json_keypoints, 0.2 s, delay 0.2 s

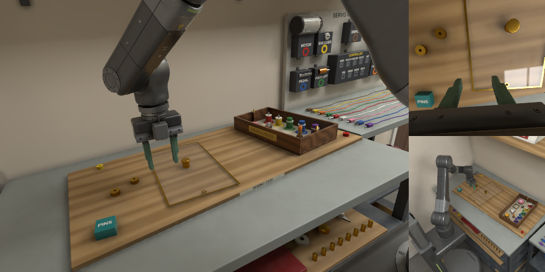R 561 237 106, 3 -1 -100, -5 -100 0, 53. Base. Camera 27 353 381, 85 -37 -38, -44 -90 -9
{"arm": {"points": [557.0, 237.9, 226.1, 562.6, 273.7, 106.0, 559.0, 200.7, 106.3]}, "base": [0.0, 0.0, 0.000]}

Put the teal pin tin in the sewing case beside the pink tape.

{"arm": {"points": [513.2, 341.4, 222.7, 518.4, 377.8, 102.8, 511.1, 305.1, 102.7]}}
